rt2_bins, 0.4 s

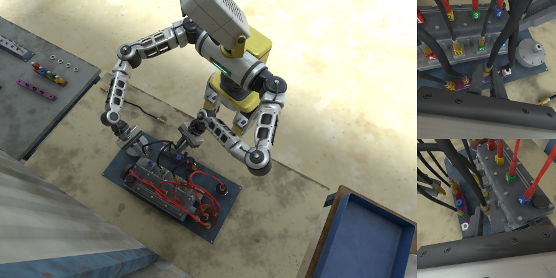R 553 -22 157, -4 75 -67, 100 4 0, 14. L 432 63 148, 71 -14 -69, -19 -98 0, 14. Base. Camera 613 421 1176, -28 -27 -92, -70 71 1

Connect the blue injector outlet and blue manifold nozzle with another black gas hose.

0 135 133 104 129 129 127 254 132 130 97 126 121 137 254 128 128 128
